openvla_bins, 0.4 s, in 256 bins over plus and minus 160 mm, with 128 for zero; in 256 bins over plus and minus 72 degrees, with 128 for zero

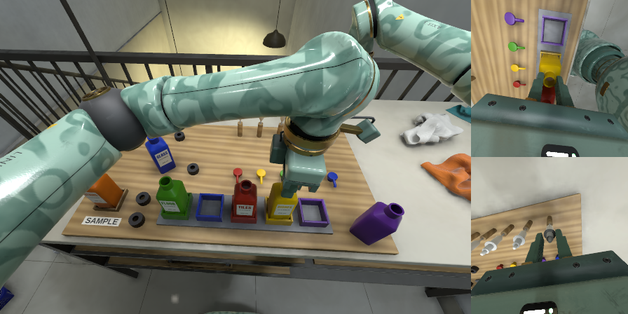R 274 -143 542, 0 64 77, 100 3 -3, 24. L 100 53 363, 0 64 77, -16 76 -63, 23. Base. Head 2 50. Camera 464, 0 -64 -77

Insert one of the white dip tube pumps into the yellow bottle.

128 129 129 128 128 128 22 128 132 132 128 128 128 96 128 128 128 128 128
